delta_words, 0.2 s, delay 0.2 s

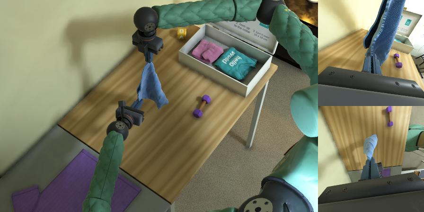R -91 1280 1139, -1 100 -1, 85 0 -52, 2. L -143 1502 1092, 38 26 89, 92 0 -39, 3. Base. Camera 1670, -3 81 58, 100 4 0

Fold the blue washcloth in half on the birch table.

R right 18 down 3 near 2 tipnear 4 cw 1 tipleft 3 close 2 L right 3 up 19 near 39 tipnear 10 cw 4 tipleft 5 close 2 B500500500
